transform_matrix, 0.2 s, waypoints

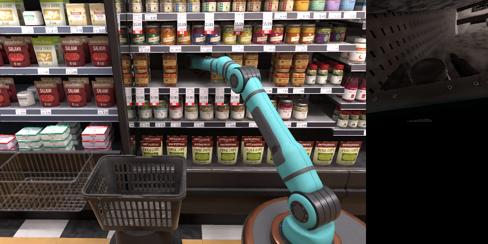R 321 -1050 973, -82 -57 -4, -57 82 0, 104. Camera 523 729 1328, 2 -90 -43, -100 -2 -1
matrix: -0.032 -0.569 -0.822 0.321 -0.023 0.823 -0.568 -1.050 0.999 0.001 -0.039 0.973; gripper: 0.104

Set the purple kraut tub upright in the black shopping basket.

matrix: -0.031 -0.569 -0.822 0.321 -0.022 0.822 -0.569 -1.050 0.999 0.001 -0.038 0.973; gripper: 0.096
